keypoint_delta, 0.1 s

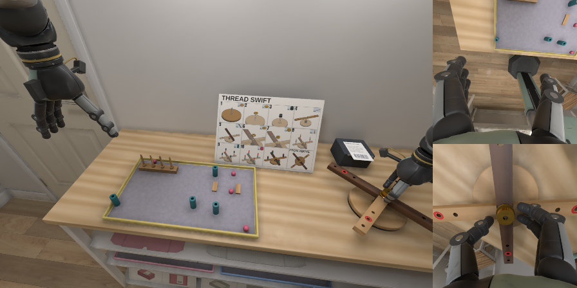R 567 519 376, -1 100 0, 78 1 62, 42, tips 0 -30 145, 23 30 146, 0 30 147, -23 92 138. L -316 259 369, 0 100 0, 99 0 -11, 126, tips 0 76 145, 23 -74 147, 0 -74 147, -23 -74 147. Base. Camera 615, 0 64 77, 100 0 0

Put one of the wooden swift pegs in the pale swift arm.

R500499500496500498503500504t500498500i500499501m500499499r500510493 L500500500499500501499501501
